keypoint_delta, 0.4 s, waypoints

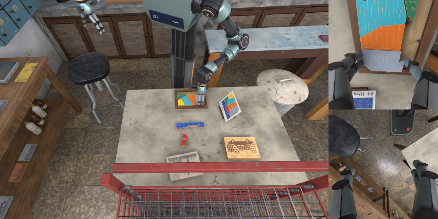R -449 542 968, 0 100 0, 85 0 -53, 126, tips 0 -75 146, 12 74 147, -12 74 147. L 198 933 715, 0 100 0, 0 0 100, 91, tips 0 55 145, 12 -53 146, -12 -53 147. Base. Camera 968, -4 83 56, 100 5 0

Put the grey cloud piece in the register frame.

R500500500 L501501499501500485500500514t500498500i500502500m500501500 B500500500
